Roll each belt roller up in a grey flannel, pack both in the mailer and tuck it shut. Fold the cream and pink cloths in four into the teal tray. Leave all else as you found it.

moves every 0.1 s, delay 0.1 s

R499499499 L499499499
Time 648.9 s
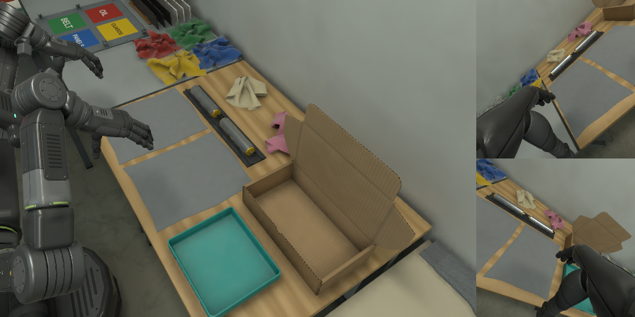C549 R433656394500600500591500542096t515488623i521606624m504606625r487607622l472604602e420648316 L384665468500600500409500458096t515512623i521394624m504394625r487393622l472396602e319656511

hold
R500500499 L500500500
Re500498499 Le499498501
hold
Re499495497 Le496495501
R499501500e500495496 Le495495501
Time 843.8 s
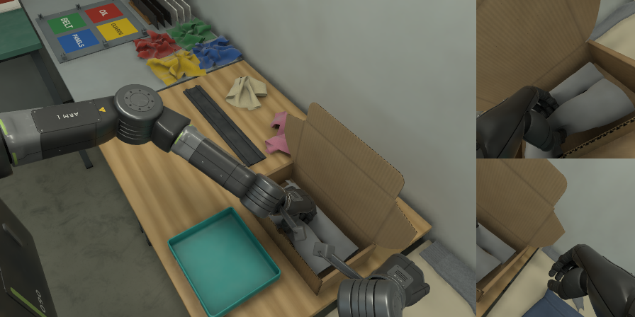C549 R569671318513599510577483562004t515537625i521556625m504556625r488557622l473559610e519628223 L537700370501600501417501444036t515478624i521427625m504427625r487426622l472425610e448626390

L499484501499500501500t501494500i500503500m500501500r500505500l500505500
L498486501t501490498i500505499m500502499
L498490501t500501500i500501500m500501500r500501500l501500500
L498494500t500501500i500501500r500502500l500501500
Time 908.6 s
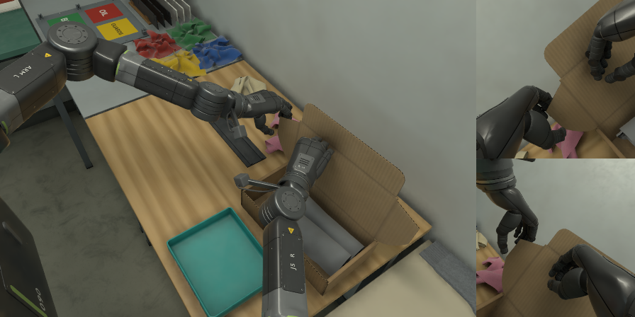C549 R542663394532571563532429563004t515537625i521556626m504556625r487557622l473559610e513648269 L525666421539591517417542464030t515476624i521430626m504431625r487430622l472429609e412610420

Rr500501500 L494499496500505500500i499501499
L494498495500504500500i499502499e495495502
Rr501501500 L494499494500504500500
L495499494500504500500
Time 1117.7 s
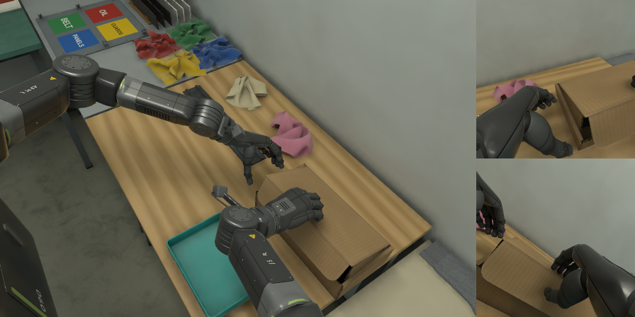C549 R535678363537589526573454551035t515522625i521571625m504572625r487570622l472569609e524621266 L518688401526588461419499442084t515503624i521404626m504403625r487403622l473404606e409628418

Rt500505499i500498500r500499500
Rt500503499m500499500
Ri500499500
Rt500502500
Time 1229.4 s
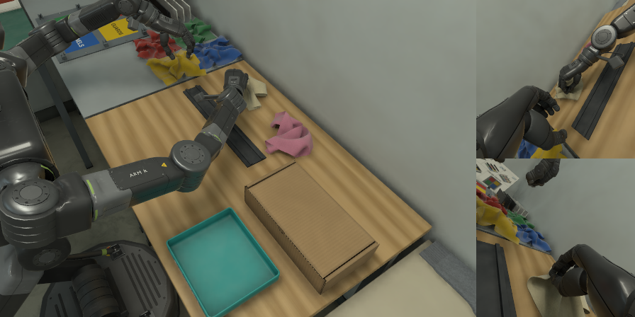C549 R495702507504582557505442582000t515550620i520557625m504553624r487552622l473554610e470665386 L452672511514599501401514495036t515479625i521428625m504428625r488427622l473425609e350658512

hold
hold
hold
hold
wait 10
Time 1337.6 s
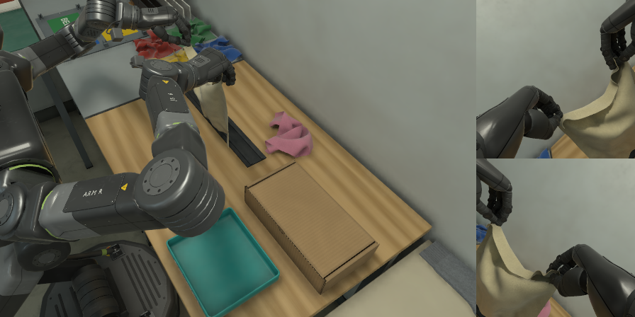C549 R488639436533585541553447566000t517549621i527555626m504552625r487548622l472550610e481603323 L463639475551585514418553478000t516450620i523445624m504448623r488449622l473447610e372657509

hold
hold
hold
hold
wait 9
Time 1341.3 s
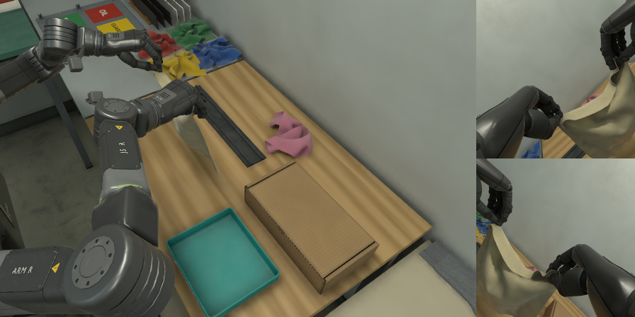C549 R473639407533585541553447567000t517549621i527555626m504552625r487548622l472550610e467603294 L447639446551585514418553477000t516450620i523445624m504448623r488449622l473447610e356657478

hold
hold
hold
R496500496 L495500497500500501500
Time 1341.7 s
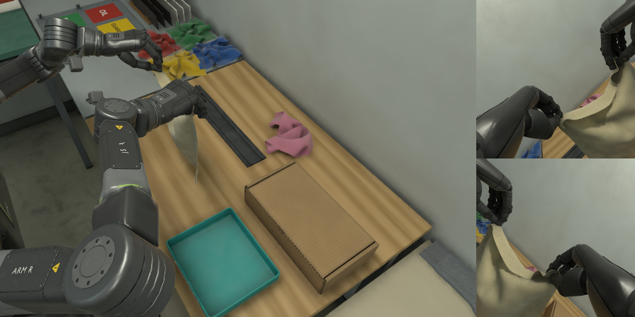C549 R473639407533585541553447567000t517549621i527555626m504552625r487548622l472550610e467603294 L447639446551585514418553477000t516450620i523445624m504448623r488449622l473447610e356657478

R492502493499501501500 L491502495500499501500
R489503490498502502500 L488503493499499502500
R486504489498502502500 L485505491499498503500
R485505487497502502500 L484505490499498503500
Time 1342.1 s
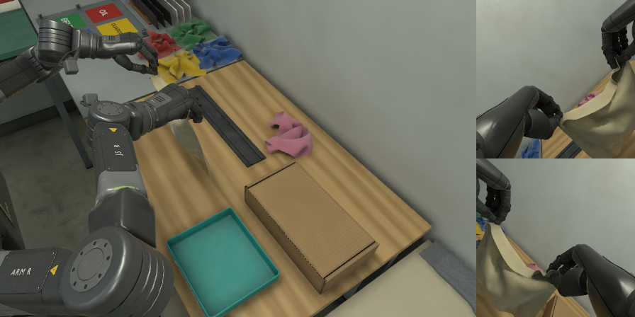C549 R469641403532586539555450567000t517549621i527555626m504552625r487548622l472550610e466603293 L443641443548586514417550476000t516450620i523445624m504448623r488449622l473447610e355657478

R485506487497502502500 L483506490499498503500
R486507488497502502500 L484507491499499504500
R487508489497502502500e497495500 L486508491499499504500
R490508491498502502500e498496500 L489508493499499503500
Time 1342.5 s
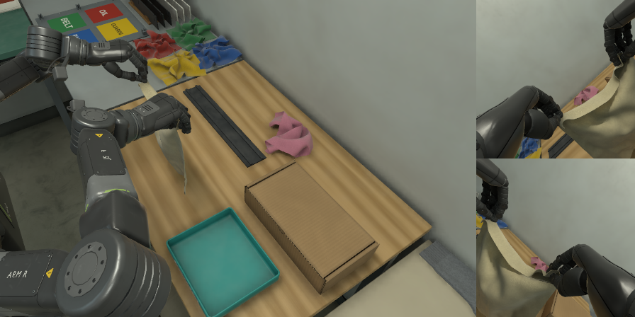C549 R464644398531589534558454567000t517549621i527555626m504552625r487548622l472550610e465602292 L437644440544589514415546473000t516450620i523445624m504448623r488449622l473447610e355657479

R493508494498501502500e499498501 L493508495499499503500
R497509497 L497509498
R500510500498500501500 L500510500500500502500
R503511502 L502511502
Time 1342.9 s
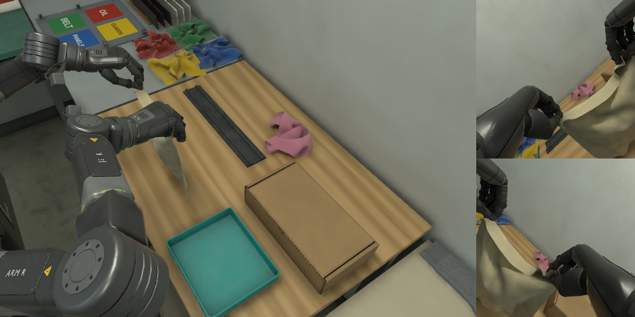C549 R462649397529590532560457567000t517549621i527555626m504552625r487548622l472550610e466602293 L435649439541590513414543472000t516450620i523445624m504448623r488449622l473447610e354658479

R504512502499500501500 L504511502500500501500
R505513502 L505513503499500501500
R506513503500500501500 L506513503
R506513504499500501500 L506513504500500501500
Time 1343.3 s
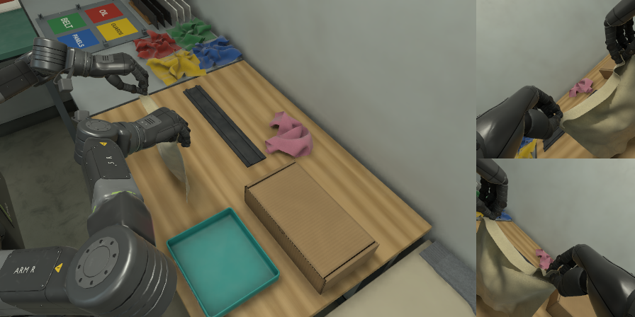C549 R465654398528591531561458568000t517549621i527555626m504552625r487548622l472550610e468605295 L437654440540591513414542472000t516450620i523445624m504448623r488449622l473447610e352662478

R506513504 L506513504
R508513504 L507513506500500501500
R509513505499500501500e503505506 L508514506
R511513507e503504506 L511513507499500501500
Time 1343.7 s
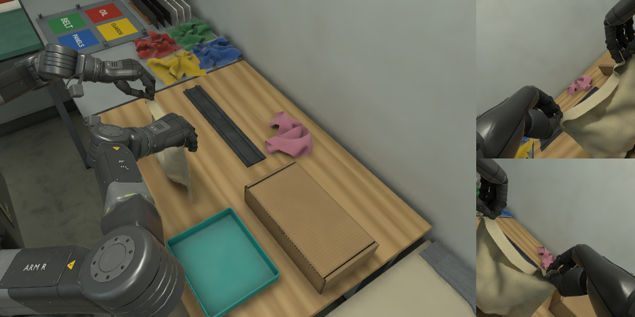C549 R468660400527592530561460568000t517549621i527555626m504552625r487548622l472550610e470608297 L440660443538592513413540472000t516450620i523445624m504448623r488449622l473447610e351665477

R512513508 L512513508
R513514509499500501500 L514513509500500501500
R515513509 L515513509
R515513509 L515513509500500501500
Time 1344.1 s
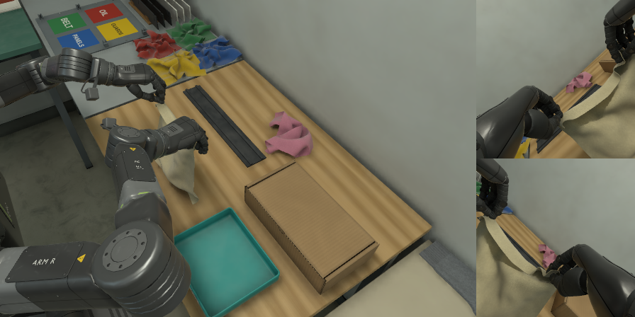C549 R474667404525592528562462569000t517549621i527555626m504552625r487548622l472550610e471612300 L446667447536592512412538471000t516450620i523445624m504448623r488449622l473447610e351668476

R514513509500500500500 L514513509
R514512509499500501500 L514512509499500501500
R515512509e502505510 L515513509
R516512510 L515513509500500501500
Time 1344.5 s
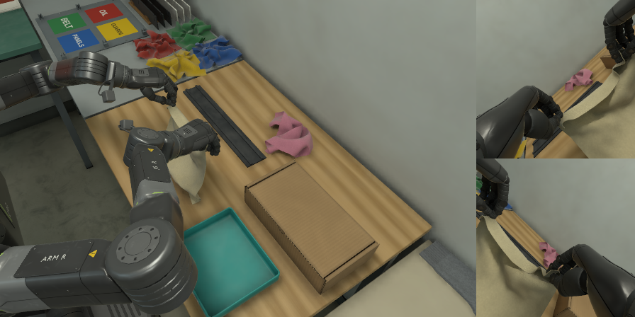C549 R481672408524593527562463569000t517549621i527555626m504552625r487548622l472550610e473615304 L453672451535593511411536471000t516450620i523445624m504448623r488449622l473447610e353670475

R515513510499500500500 L515512510
R515513509499501501500 L516512510500500501500
R515512509 L516512510e506501498
R514511509500500501500 L514511509
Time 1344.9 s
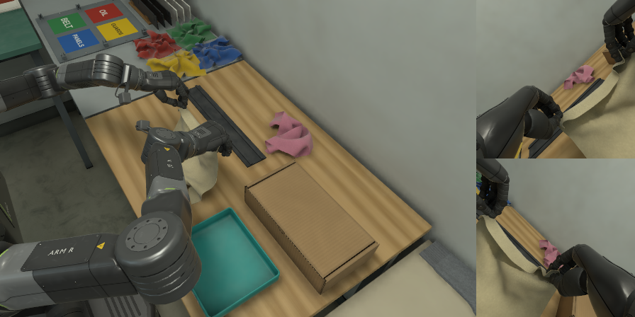C549 R487678413524594526563465569000t517549621i527555626m504552625r487548622l472550610e474618308 L460678455533594511411535471000t516450620i523445624m504448623r488449622l473447610e355671474

R514510509 L513509509500500500500
R513509508499500500500 L513509508499500501500
R512509508499500500500e500502512 L513509508
R512510508499500501500 L513510508500500501500
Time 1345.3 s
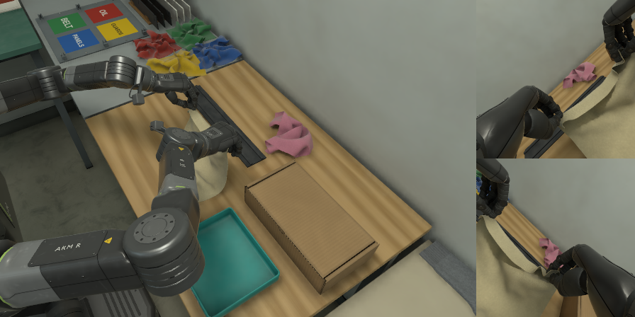C549 R493683416523594525563466570000t517549621i527555626m504552625r487548622l472550610e474621312 L466683459532594510410533471000t516450620i523445624m504448623r488449622l473447610e358672473

R513509508 L512510508
R513509508 L512509507500500501500
R511508507499500500500 L511508507
R510507506499500501500 L510507507
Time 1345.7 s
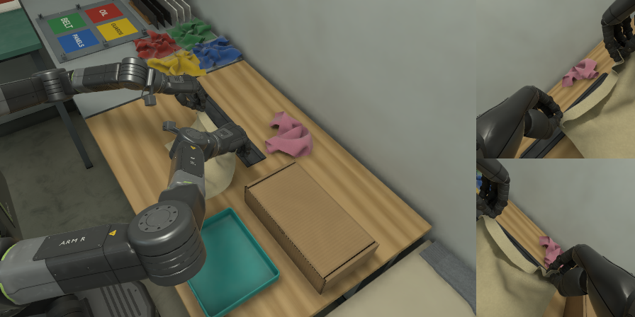C549 R499687420522595524563468571000t517549621i527555626m504552625r487548622l472550610e475623316 L471687462530595510410532471000t516450620i523445624m504448623r488449622l473447610e361673471

R509506505 L508506506500500500500
R507504504 L507505504500500501500
R504503503 L505503502
R502501501 L502501501
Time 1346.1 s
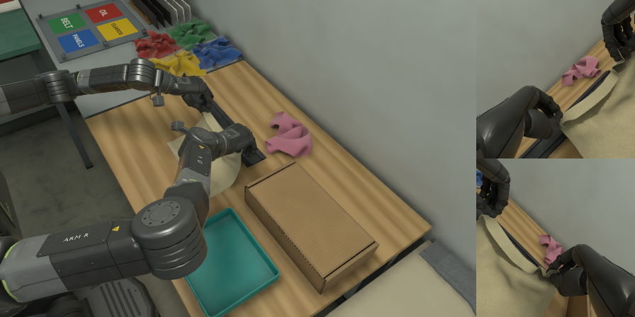C549 R502690422521595523564469571000t517549621i527555626m504552625r487548622l472550610e475625319 L474690465529595510409531471000t516450620i523445624m504448623r488449622l473447610e364673470

hold
hold
hold
hold
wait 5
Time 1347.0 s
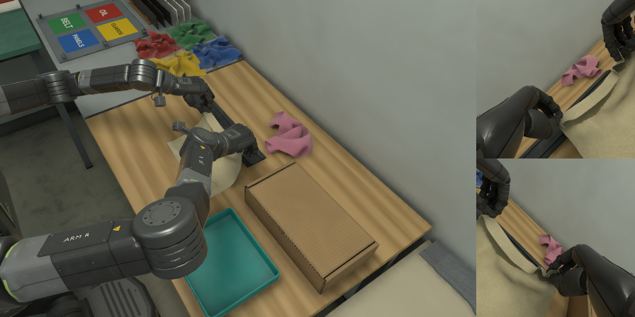C549 R502690422521595523564469571000t517549621i527555626m504552625r487548622l472550610e475625319 L474690465529595510409531471000t516450620i523445624m504448623r488449622l473447610e364673470

hold
hold
hold
hold
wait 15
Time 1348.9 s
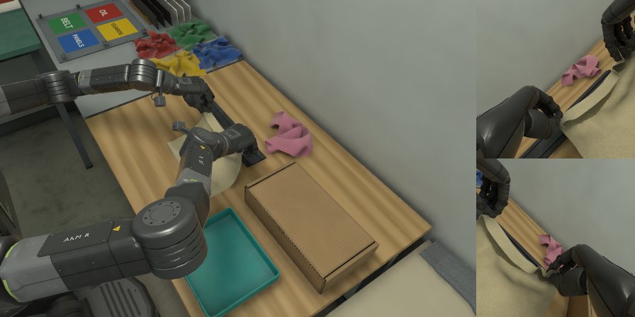C549 R502690422521595523564469571000t517549621i527555626m504552625r487548622l472550610e475625319 L474690465529595510409531471000t516450620i523445624m504448623r488449622l473447610e364673470

hold
hold
hold
hold
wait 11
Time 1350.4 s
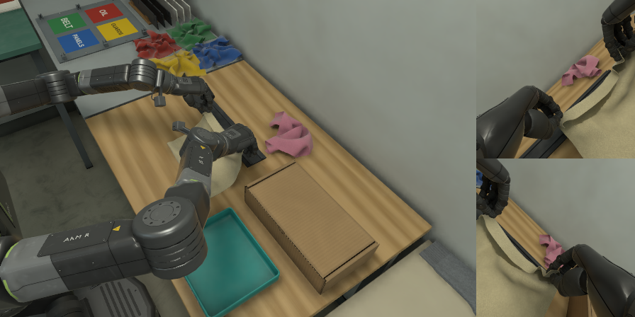C549 R502690422521595523564469571000t517549621i527555626m504552625r487548622l472550610e475625319 L474690465529595510409531471000t516450620i523445624m504448623r488449622l473447610e364673470

hold
hold
hold
hold
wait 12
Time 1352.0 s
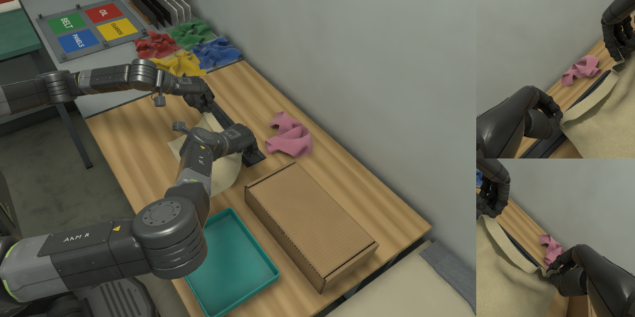C549 R502690422521595523564469571000t517549621i527555626m504552625r487548622l472550610e475625319 L474690465529595510409531471000t516450620i523445624m504448623r488449622l473447610e364673470

hold
hold
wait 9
R497498498499500501500 L497497497500499500500
R494496496 L495496495499499501500
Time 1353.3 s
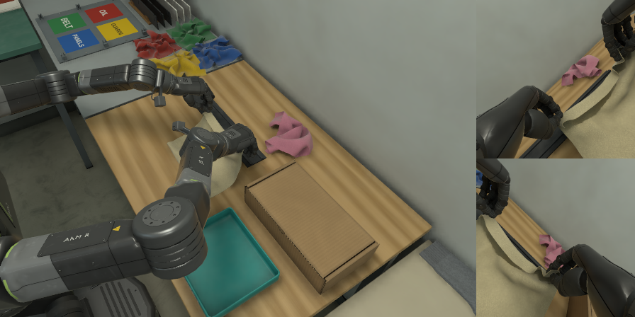C549 R502690422521595523564469571000t517549621i527555626m504552625r487548622l472550610e475625319 L474690465529595510409531471000t516450620i523445624m504448623r488449622l473447610e364673470

R492494494498501501500 L492494494499499502500
R491494492498502501500 L490493493499499502500
R489494492498502502500e498489499 L489493492499498502500
R488494491498501502500 L489494492499498503500
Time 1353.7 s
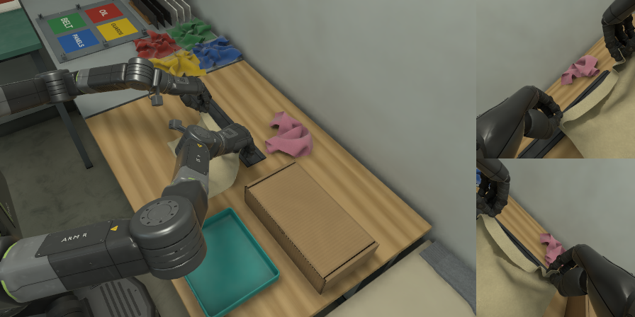C549 R499688420519596521565472570000t517549621i527555626m504552625r487548622l472550610e474622317 L471688462527596509409528469000t516450620i523445624m504448623r488449622l473447610e363672471

R488494491498501502500 L489495492500498503500
R489498490497501502500 L488498491499499503500
R489499491497501502500 L488499490499499503500
R487501490498501502500 L487501490499499503500
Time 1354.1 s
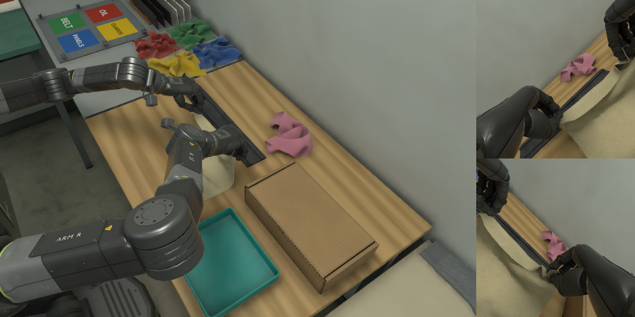C549 R494687416517597517567476570000t517549621i527555626m504552625r487548622l472550610e474619315 L466687459523597508409524466000t516450620i523445624m504448623r488449622l473447610e362672471

R486504489498501502500 L486503489499499502500
R485505489498501502500 L485506489499499503500
R486507489498501502500 L485507490499500503500
R487507490498501502500e500500498 L486507490499500503500
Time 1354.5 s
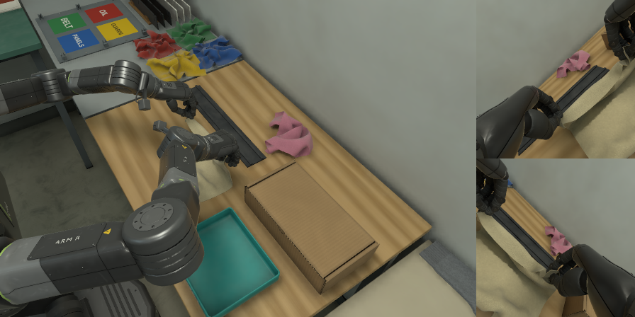C549 R488689412514598514569480570000t517549621i527555626m504552625r487548622l472550610e474619313 L460689454519598507409520465000t516450620i523445624m504448623r488449622l473447610e359673471

R489506491498500502500e499498499 L489505492e496501503
R491503494 L492503494e497499502
R496501496 L495501497500500501500
L498500498
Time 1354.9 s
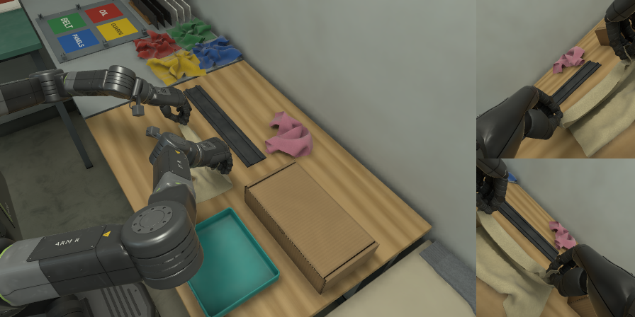C549 R484692409512598512569483570000t517549621i527555626m504552625r487548622l472550610e474619312 L456691452517598506408518464000t516450620i523445624m504448623r488449622l473447610e357674472

R499500499
hold
hold
hold
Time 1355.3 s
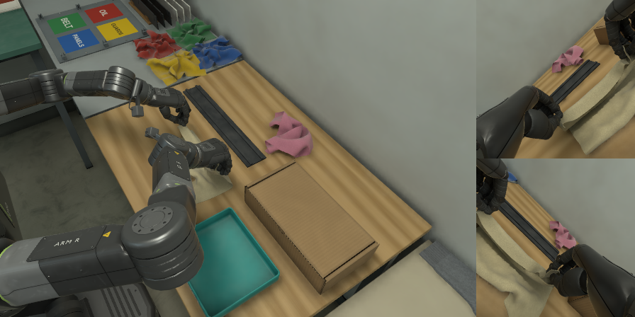C549 R484692408512598512569483570000t517549621i527555626m504552625r487548622l472550610e474619312 L456692452516598506408517464000t516450620i523445624m504448623r488449622l473447610e358674472

hold
hold
hold
hold
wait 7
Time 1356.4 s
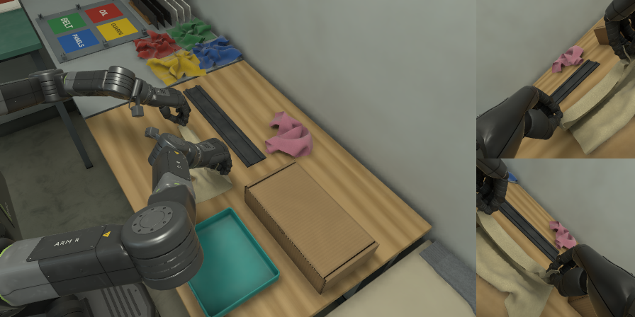C549 R484692408512598512569483570000t517549621i527555626m504552625r487548622l472550610e474619312 L456692452516598506408517464000t516450620i523445624m504448623r488449622l473447610e358674472

hold
hold
hold
hold
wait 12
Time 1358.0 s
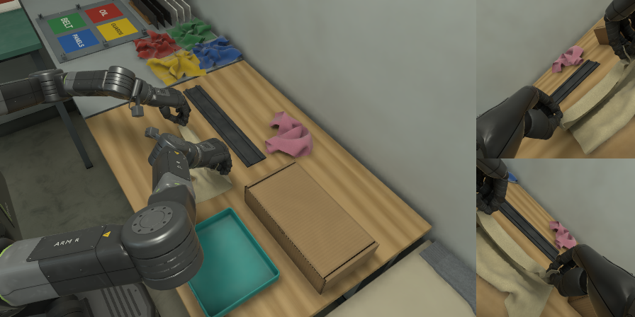C549 R484692408512598512569483570000t517549621i527555626m504552625r487548622l472550610e474619312 L456692452516598506408517464000t516450620i523445624m504448623r488449622l473447610e358674472

hold
hold
hold
hold
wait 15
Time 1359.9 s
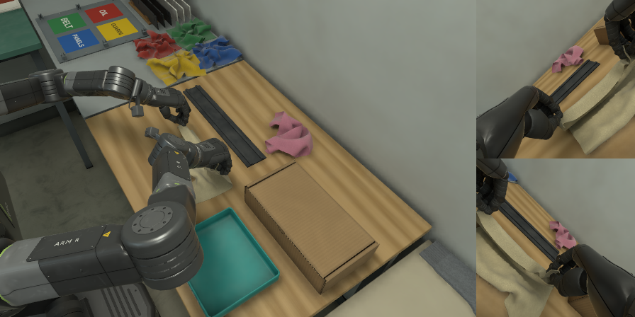C549 R484692408512598512569483570000t517549621i527555626m504552625r487548622l472550610e474619312 L456692452516598506408517464000t516450620i523445624m504448623r488449622l473447610e358674472

hold
hold
hold
hold
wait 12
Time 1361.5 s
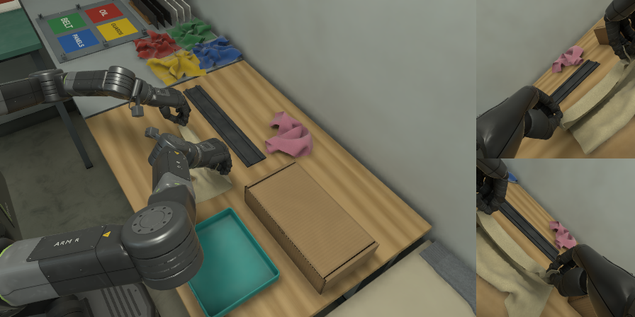C549 R484692408512598512569483570000t517549621i527555626m504552625r487548622l472550610e474619312 L456692452516598506408517464000t516450620i523445624m504448623r488449622l473447610e358674472

hold
hold
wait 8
R498493499 L498493499
R496487499 L496487498
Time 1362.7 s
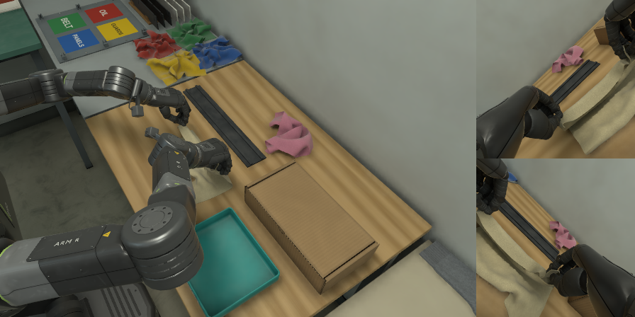C549 R484691408512599512569483570000t517549621i527555626m504552625r487548622l472550610e474618312 L456691452516599506408517464000t516450620i523445624m504448623r488449622l473447610e358673472

R495480498 L495480498500500499500
R494477497 L494477498500501499500
R494474497501499499500 L494474498
R493473497e495485493 L493473497
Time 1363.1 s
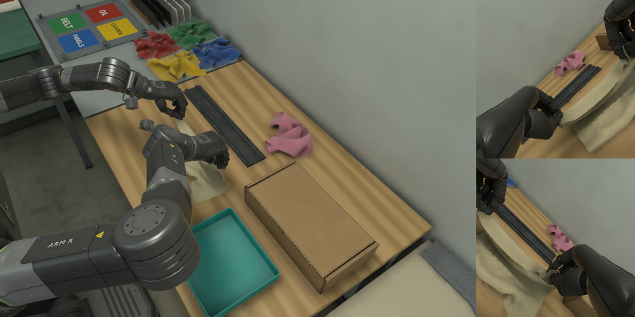C549 R482682408513598513569482570000t517549621i527555626m504552625r487548622l472550610e472614310 L454682451517598506408518465000t516450620i523445624m504448623r488449622l473447610e358670473

R493473496e494483493 L493473496501501499500
R492474496e494484494 L492474496
R490475495e495487493 L490475495
R489475494501499499500e494487492 L489476494500501500500
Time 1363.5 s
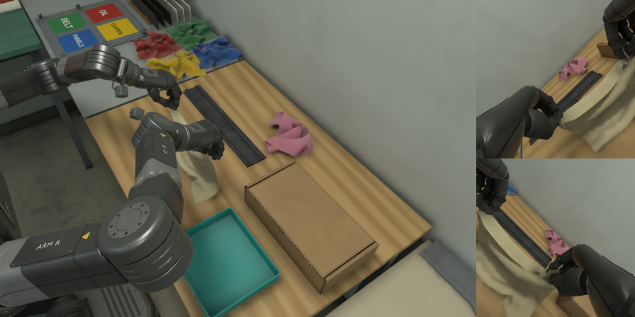C549 R479672406513598513568481570000t517549621i527555626m504552625r487548622l472550610e470608307 L451672449518598507408519466000t516450620i523445624m504448623r488449622l473447610e359665475

R488476492 L488475492500501499500
R486476491 L486475491
R485476490 L485476489
R484477489500499500500 L484477489500501500500
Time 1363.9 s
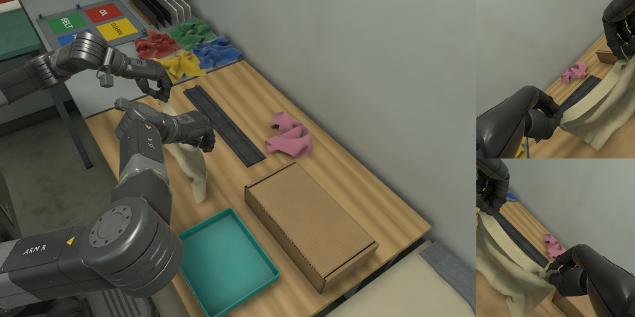C549 R474662403514598514568480571000t517549621i527555626m504552625r487548622l472550610e467603302 L446662446519598507408520467000t516450620i523445624m504448623r488449622l473447610e360661476

R484480489 L484481488
R484483489 L484483489
R484486489 L484486489500500500500
R483488489500499500500e493491491 L483487489
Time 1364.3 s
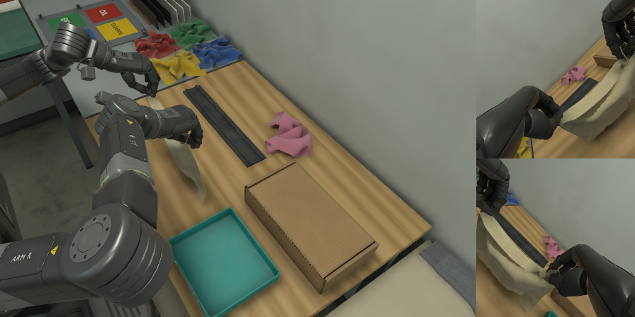C549 R467655399514598515567480571000t517549621i527555626m504552625r487548622l472550610e465599298 L439655442520598507408521468000t516450620i523445624m504448623r488449622l473447610e361657477

R482489488 L482489489500501500500e497490503
R481490487 L481490488e493485505
R480491487 L481490487e492480506
R481491488500499500500 L481491487500501500500e490479506
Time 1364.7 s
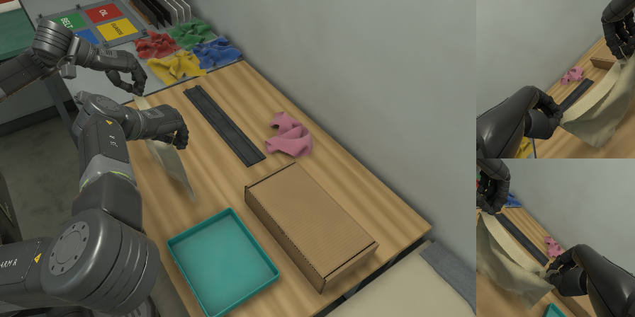C549 R460651394514598515566479572000t517549621i527555626m504552625r487548622l472550610e462596294 L432651437520598507407521469000t516450620i523445624m504448623r488449622l473447610e359652478

R483492489 L483493489e489480506
R485493490 L485493490e490480505
R488495492 L488495492e493484503
R491496494 L491495494e495489502
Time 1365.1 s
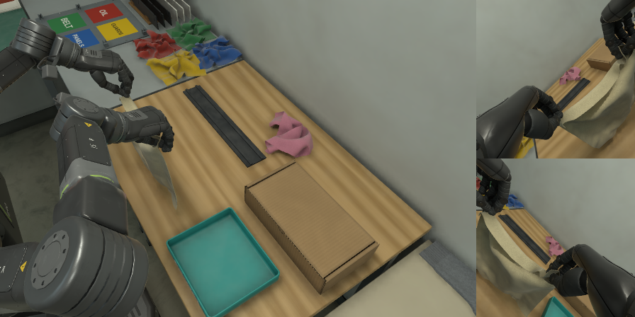C549 R453648390514598515566479572000t517549621i527555626m504552625r487548622l472550610e460594291 L425648433520598507407521469000t516450620i523445624m504448623r488449622l473447610e355644480

L495497497e497494501
R498499499 Le498497501
hold
hold
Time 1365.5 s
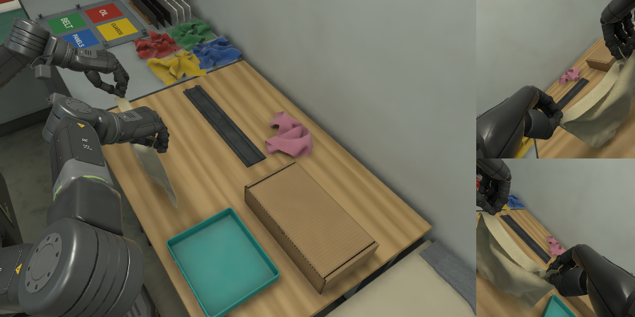C549 R452648389513598515566480572000t517549621i527555626m504552625r487548622l472550610e460593291 L424648432520598506407521469000t516450620i523445624m504448623r488449622l473447610e354642481

R500499499
hold
hold
R500499499 L500500498
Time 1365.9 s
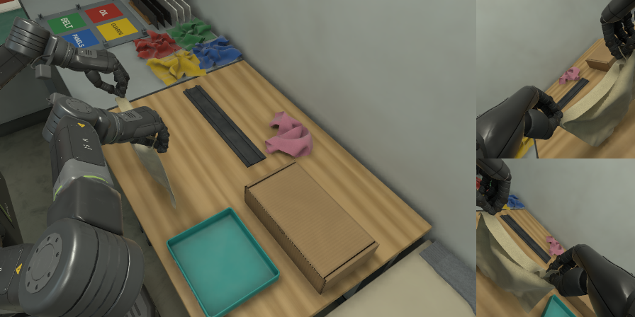C549 R452648389513598515566480572000t517549621i527555626m504552625r487548622l472550610e460594291 L424648432520598506407521469000t516450620i523445624m504448623r488449622l473447610e354642481

hold
hold
hold
hold
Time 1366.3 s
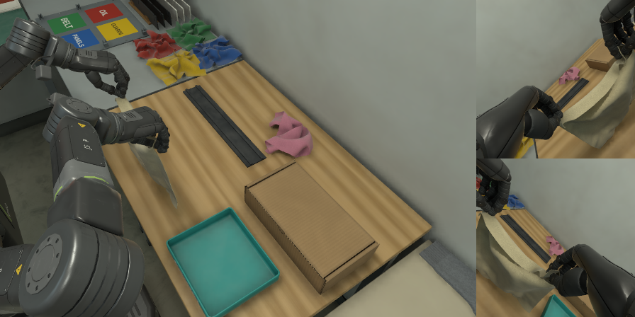C549 R453648389513598515566480572000t517549621i527555626m504552625r487548622l472550610e460594291 L424648432520598506407521469000t516450620i523445624m504448623r488449622l473447610e354642481

hold
hold
hold
hold
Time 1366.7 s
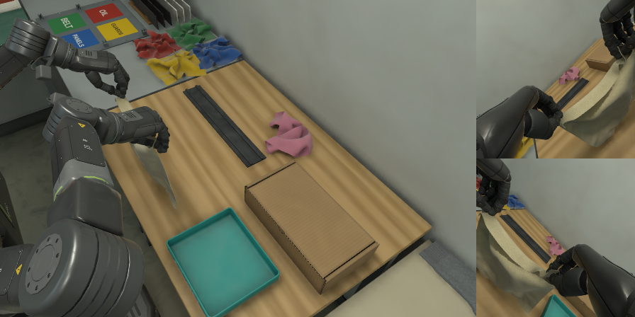C549 R453648389513598515566480572000t517549621i527555626m504552625r487548622l472550610e460594291 L424648432520598506407521469000t516450620i523445624m504448623r488449622l473447610e354642481

hold
hold
hold
hold
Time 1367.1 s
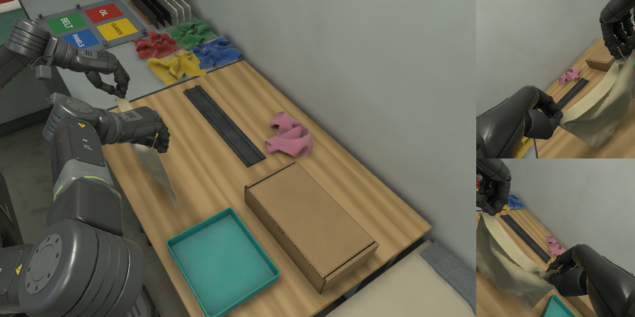C549 R452648389513598515566480572000t517549621i527555626m504552625r487548622l472550610e460594291 L424648432520598506407521469000t516450620i523445624m504448623r488449622l473447610e354642481

hold
hold
hold
hold
